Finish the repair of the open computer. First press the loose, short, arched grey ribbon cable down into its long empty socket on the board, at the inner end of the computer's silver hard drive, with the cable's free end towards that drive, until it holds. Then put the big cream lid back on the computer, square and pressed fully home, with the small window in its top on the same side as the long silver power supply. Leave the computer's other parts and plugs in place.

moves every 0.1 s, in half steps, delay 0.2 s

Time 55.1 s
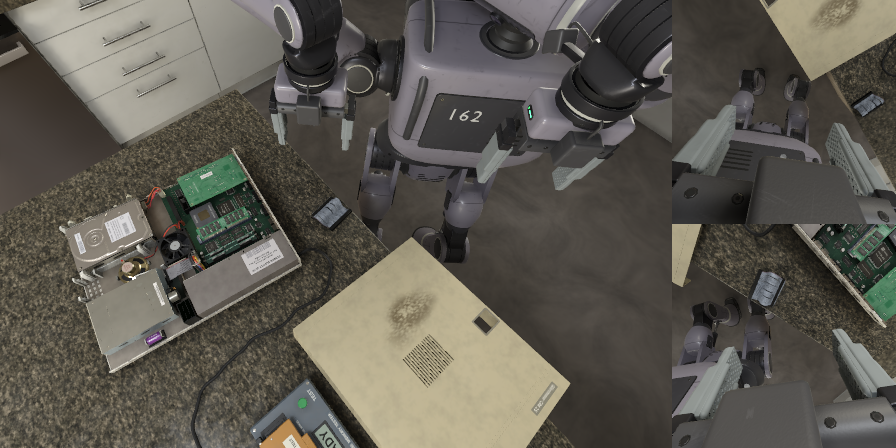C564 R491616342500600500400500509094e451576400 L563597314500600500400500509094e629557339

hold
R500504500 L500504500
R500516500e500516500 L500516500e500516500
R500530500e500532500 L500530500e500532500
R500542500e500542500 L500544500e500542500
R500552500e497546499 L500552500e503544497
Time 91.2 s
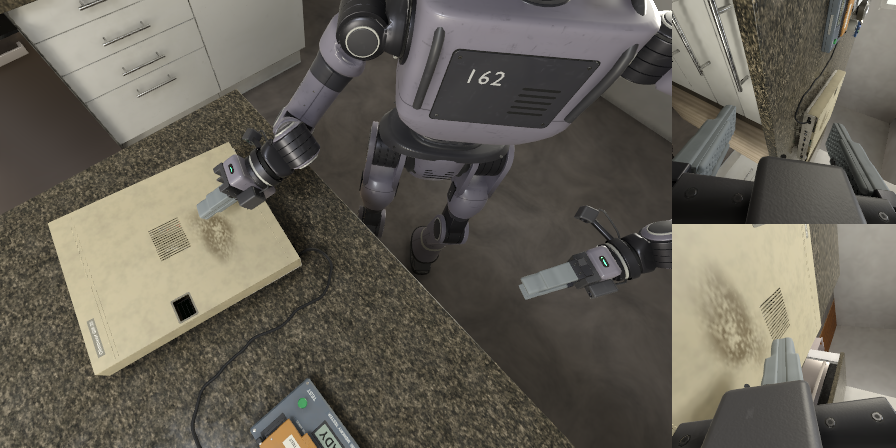C564 R440640320419549468455413480000e475662390 L585647288415547477455412488094e692597331

hold
R497502497500500500500
R497504497
R491506499502498499500e491494508
R481512502504498498500e476486519 L497500499
R472516505506496498500e462476529
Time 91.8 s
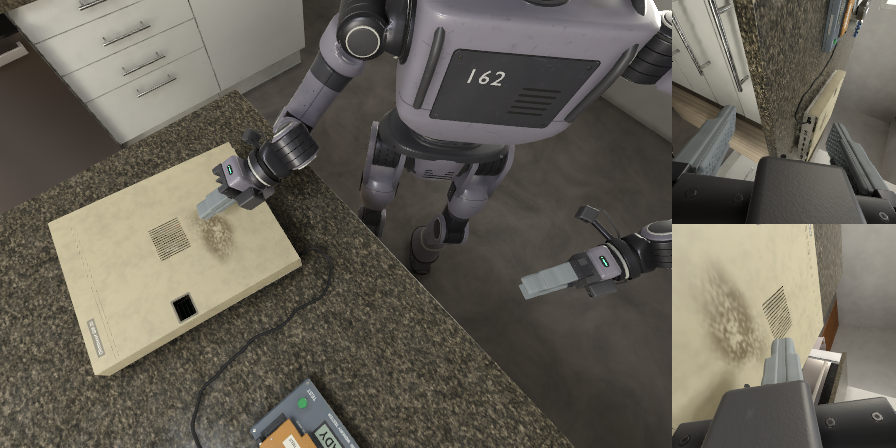C564 R440641320420550468454414479000e475662390 L585647288414547477455412488094e692597331

R465520509508494494500e453466537
R460518508509494492500e444454541
R458516509509494490500e439442546
R461514510510494487500e436432544
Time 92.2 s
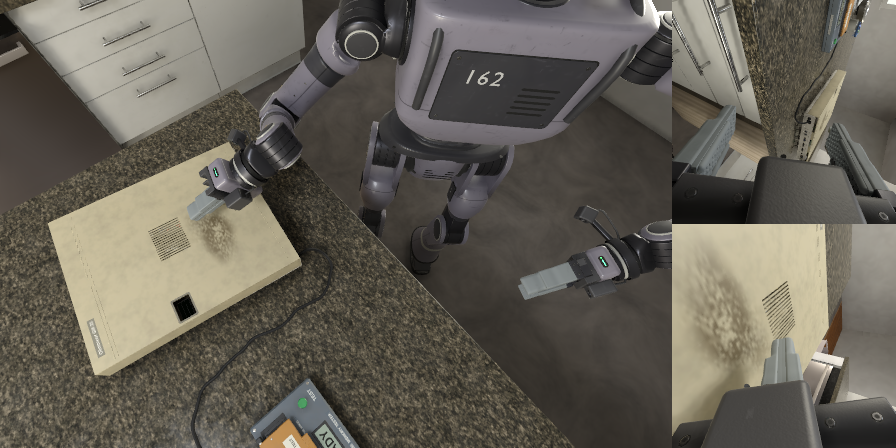C564 R432645321423555468452417472000e465655398 L585647288415547477455412488094e692597331

R465510509509492485500e438422537
R471502504508494483500e436412529
R481496497509494481500e442406516
R493492490508494477500e449404507
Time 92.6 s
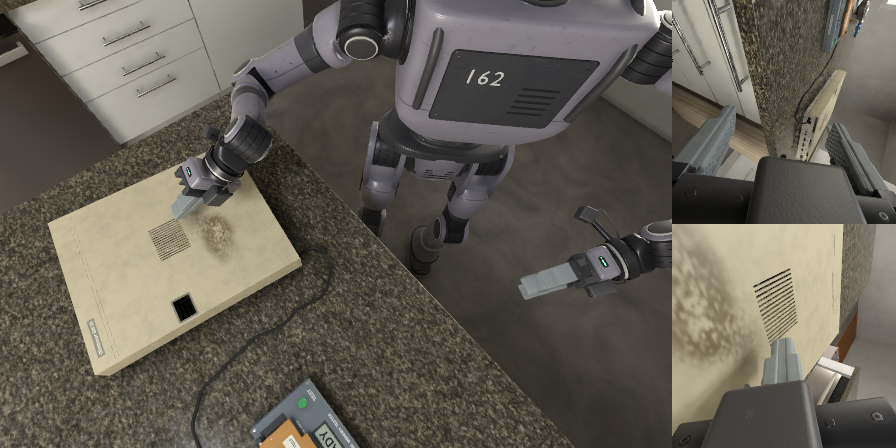C564 R424647323431565468445424464000e451638406 L585647288415547477455412488094e692597331

R504490485505496476500e457406496
R516488480506496478500e464412487
R525488476504496479500e474424479
R529490477505498481500e480438474
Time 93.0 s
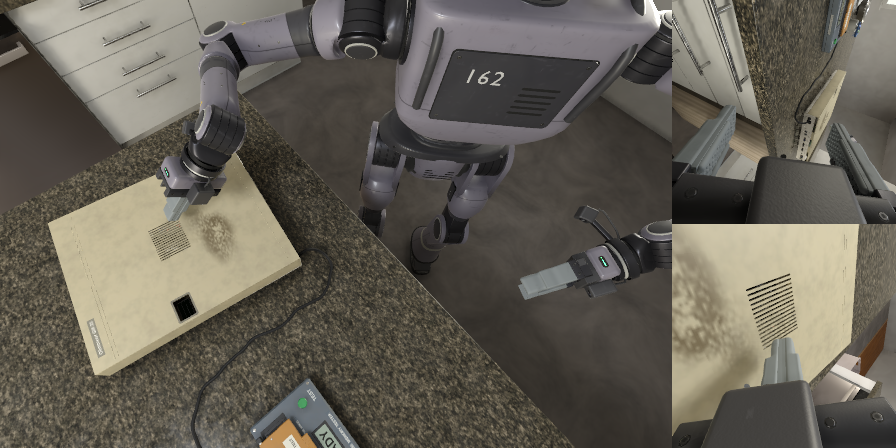C564 R424645320443577470436436458000e441618405 L585647288415547477455412488094e692597331

R527492482504498483500e487452479
R522496486503498488500e492466482
R515498489501498493500e495478489
R507498495500500496500
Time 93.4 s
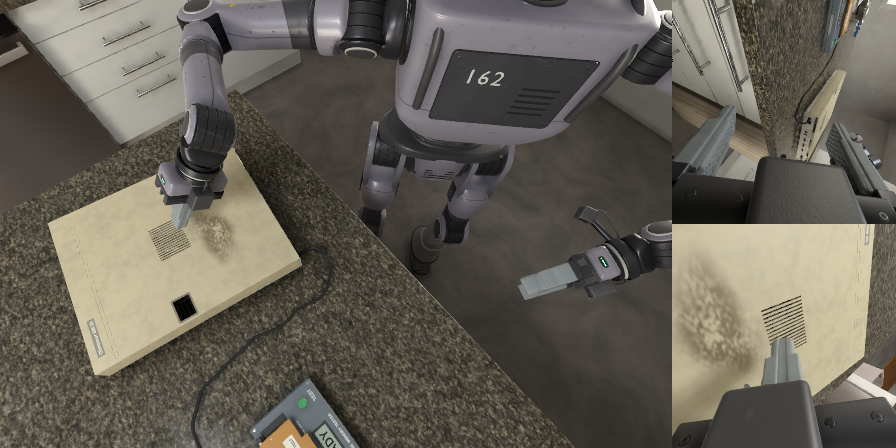C564 R430643316454584472429446455000e438607401 L585647288415547477455412488094e692597331

R502500499
R500500500500500500500
hold
hold
hold
